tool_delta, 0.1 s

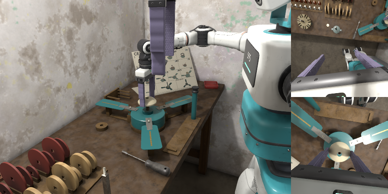R -6 488 1039, 0 100 0, -47 0 -88, 89. L 35 133 489, 0 100 0, 22 0 98, 128. Base. Camera 626, -1 41 91, 100 3 0

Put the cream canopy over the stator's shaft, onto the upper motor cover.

R500500502500500500491 B500500500
